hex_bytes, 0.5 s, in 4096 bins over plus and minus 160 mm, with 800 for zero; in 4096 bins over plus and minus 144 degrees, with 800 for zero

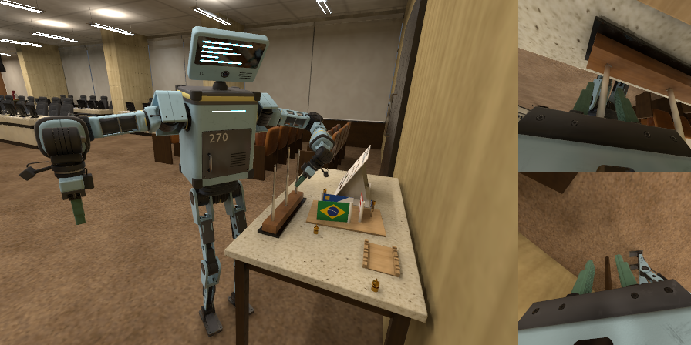R -487 330 604, 0 100 -1, -59 1 81, 38. L 218 458 1248, -57 81 16, -26 1 -97, 38. Base. Camera 568, 1 31 95, 100 -2 0

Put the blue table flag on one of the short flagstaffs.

800800800800800800A77A20A173F07F38A37F6A79800800800
